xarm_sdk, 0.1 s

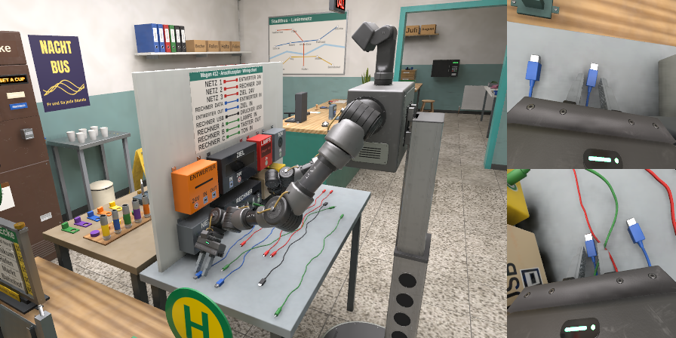R 551 -252 861, -5 -61 -79, -98 17 -6, 22. L 566 476 856, 8 60 -80, 99 -13 0, 28. Base. Camera -155 1329 1622, 47 -83 -32, -87 -48 -3
right.set_servo_cartesian([550.7, -252.0, 861.4, -175.5, -37.3, -102.4])
right.set_gripper_position(171)
left.set_servo_cartesian([565.9, 476.1, 855.6, -180.0, -37.3, 82.8])
left.set_gripper_position(220)
base.move(0.0, 0.0, 0.0)

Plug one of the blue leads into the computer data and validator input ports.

right.set_servo_cartesian([550.9, -251.5, 861.5, -175.5, -37.4, -102.9])
right.set_gripper_position(1)
left.set_servo_cartesian([565.3, 476.5, 855.3, -179.9, -37.3, 82.7])
left.set_gripper_position(3)
base.move(-0.1, 0.0, 0.0)
